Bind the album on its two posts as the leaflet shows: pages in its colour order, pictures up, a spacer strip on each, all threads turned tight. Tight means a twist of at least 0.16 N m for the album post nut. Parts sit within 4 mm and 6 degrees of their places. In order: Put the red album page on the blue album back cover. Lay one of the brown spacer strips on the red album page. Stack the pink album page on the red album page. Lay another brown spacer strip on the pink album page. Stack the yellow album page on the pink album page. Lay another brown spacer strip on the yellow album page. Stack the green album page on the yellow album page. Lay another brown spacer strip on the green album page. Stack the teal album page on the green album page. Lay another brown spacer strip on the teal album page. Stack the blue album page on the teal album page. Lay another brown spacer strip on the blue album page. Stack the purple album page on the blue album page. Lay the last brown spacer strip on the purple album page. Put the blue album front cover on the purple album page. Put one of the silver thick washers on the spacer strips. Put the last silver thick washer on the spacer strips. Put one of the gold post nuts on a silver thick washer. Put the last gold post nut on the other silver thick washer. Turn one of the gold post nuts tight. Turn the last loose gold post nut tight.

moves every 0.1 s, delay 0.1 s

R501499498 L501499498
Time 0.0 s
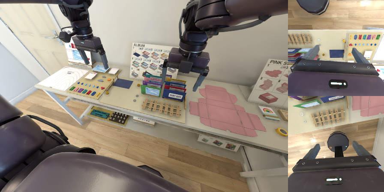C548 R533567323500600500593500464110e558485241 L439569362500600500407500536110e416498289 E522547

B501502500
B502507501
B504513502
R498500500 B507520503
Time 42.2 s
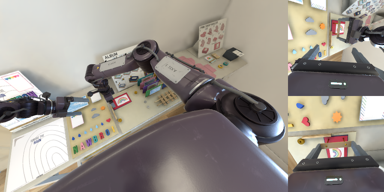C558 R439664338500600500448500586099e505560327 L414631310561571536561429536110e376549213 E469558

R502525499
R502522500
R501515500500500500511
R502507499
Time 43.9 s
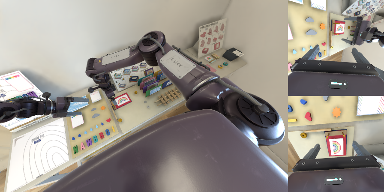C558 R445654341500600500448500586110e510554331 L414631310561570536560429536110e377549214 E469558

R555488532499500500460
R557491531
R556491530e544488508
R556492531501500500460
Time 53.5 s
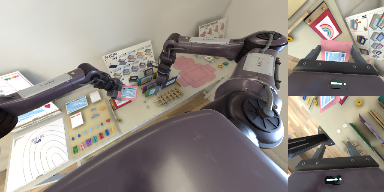C558 R521637342482594471505531595072e594551323 L457646345518594528502472596098e406560267 E469558

R527515501516472496500 L478510492483470505500
R527516501516472496500 L479510492483471505500
R525519502516473496500 L482511492485474505500e536498519
R516531504512480496500 L487514493490483503500e528497514
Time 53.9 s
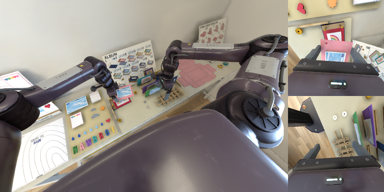C558 R533644343496599490465508593110e599552318 L448651343503600506459495591098e418560275 E469558

R508542505508487497500e491504508 L492515496496492502500e517499506
R501537505504494499500 L495514497
R498524504 L497508498
R499512500 L499503497
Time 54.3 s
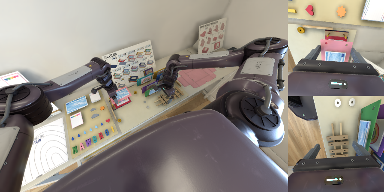C559 R536660345500600499449501586110e595554322 L444658341500600500449500586098e422561276 E469558

R500503499501500500500 L500501497
hold
hold
hold
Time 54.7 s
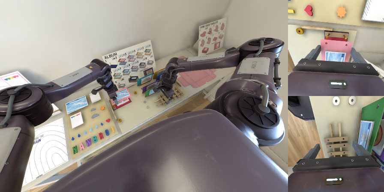C558 R536662346500600500449500586110e595555322 L444658341500600500449500586098e422561276 E469558

hold
L497500497500500499500
L494500495499500499500
L494501494499500499500
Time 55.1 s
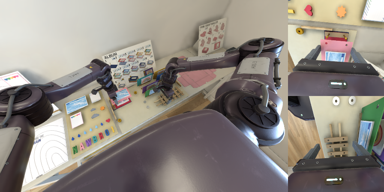C558 R536662346500600500449500586110e595555322 L444659341500600500449500586098e421561276 E469558

L494502494499499499500
L496503495
L498502497500500499500
L499501498
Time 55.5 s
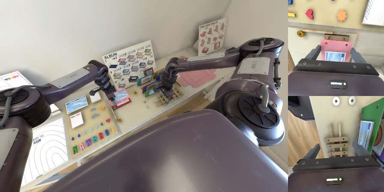C558 R536662346500600500449500586110e595555322 L442660339501600498449502586098e420562275 E469558

hold
hold
L500499498
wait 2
L501499498
hold
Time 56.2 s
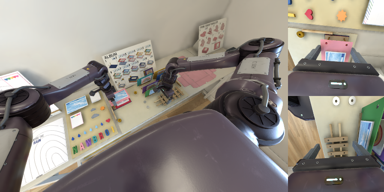C558 R536662346500600500449500586110e595555322 L441660339502600498449502586098e419562275 E469558

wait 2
L500500497
L499501497
R499505498 L499503498
R499512499 L499505498
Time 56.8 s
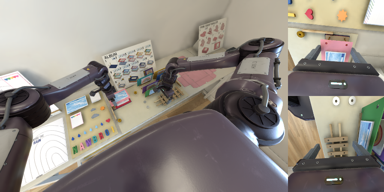C558 R536662346500600500449500586110e595555322 L441661339502600498449502586098e419563275 E469558

R500520499 L500509498
R501524499 L500513498
R500521499 L500519498
R499514499500500501500 L500524498
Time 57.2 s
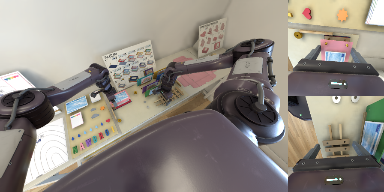C558 R536672346500600500449500586110e591557325 L441666339502600498449503586098e422566275 E469558

R499506499 L500521498
R500501498500500500478 L500514498500500500511
L500507498
hold
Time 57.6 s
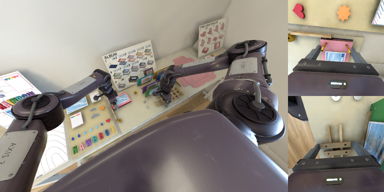C558 R536675346500600500449500586110e591558325 L442675339502600498449503586098e426571276 E469558

hold
hold
hold
R500497499 L499497498
R500490499 L500490498
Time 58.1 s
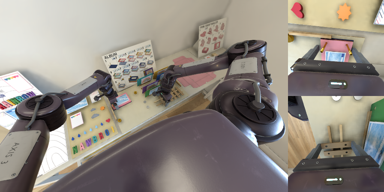C558 R536674346500600500449500586099e591558325 L442675339502600498449503586109e426571276 E469558

R500480499 L499481497501501500500
R499463498 L496468495503504499500
R495450497 L493459492506509498500
R480450495e497487503 L487465487509516497500e455473479
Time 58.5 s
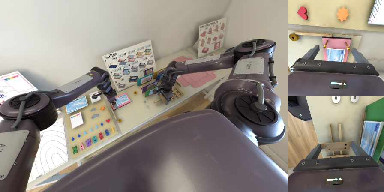C559 R535663346499600500449500586099e596555321 L440664338503600501453500588109e413563271 E469558

R464460492e478488516 L483476484513522497500
R449477490e461492529 L481482483514525496500
R441492489e448495533 L481483483514526496500
R438499489 L482482483515525496500
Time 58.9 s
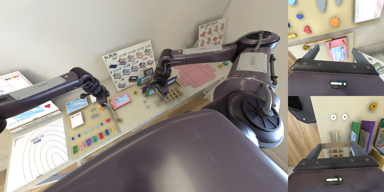C558 R518649343500600500449500586099e581551332 L433654333510598518484483597109e393554257 E469558

R439500488 L484482482515525496500
R439498486 L484481481515525496500
R439498487 L484481481515525495500
R438499488e437502508 L484482481514525495500
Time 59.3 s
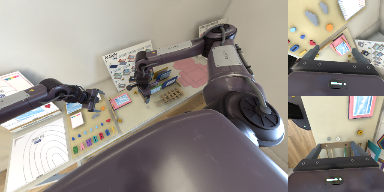C558 R492649338500600499449501586099e556552340 L426646325526591533519461590109e381551236 E469558

R438499488e437501503 L483482482514526496500
R438498488e437499497 L483482481515526496500
R439499488e435495489 L484481481515525496500
R439499489e437498484 L485482480514524496500
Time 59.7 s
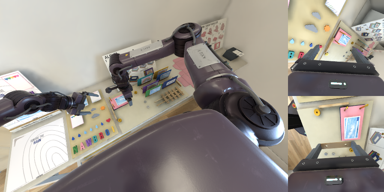C558 R464649332500600499449501586099e529551338 L419638317545580539547441566109e377549220 E469558

R442501491e442504480 L486483482513522497500
R451509499500499501500e450509478 L491488486510517498500
R463516509 L496492492506511498500
R479516513 L499496497502505499500
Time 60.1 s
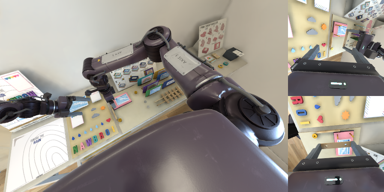C558 R443650330501600499449501586099e511552332 L414632311559572537560431540109e377548214 E469558

R492513512
R498508509
R501504504
R501502502
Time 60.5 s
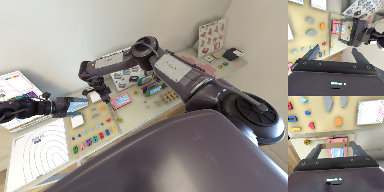C558 R435657335500600499449501586099e504557327 L414632310561571536561429536109e376547214 E469558

hold
hold
hold
hold
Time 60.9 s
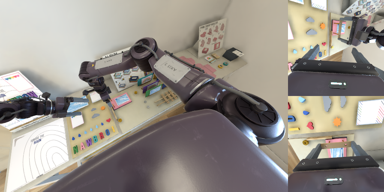C558 R435657336500600499449500586099e503557326 L413632310561571536561429536109e376547214 E469558

hold
hold
R504499500 L503499500
hold
hold
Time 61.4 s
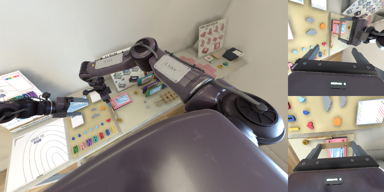C558 R436657336500600499449500586099e504557327 L414632310561571536561429536109e376547214 E469558

R502499499
hold
hold
R504500500
R506502502
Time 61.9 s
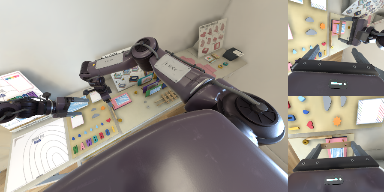C558 R436657336500600499449500586099e504557327 L414632310561571536561429536109e376548214 E469558

R507503502501501500500 L502499500
R507504502
R505504502
R504504501
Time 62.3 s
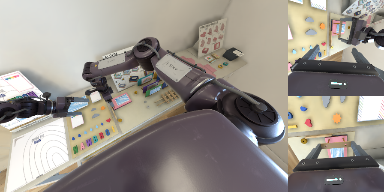C558 R438659337500600500449500586099e505558328 L414631310561571536561429536109e376548214 E469558

R502503500
R502503499
R502504499
R502505499
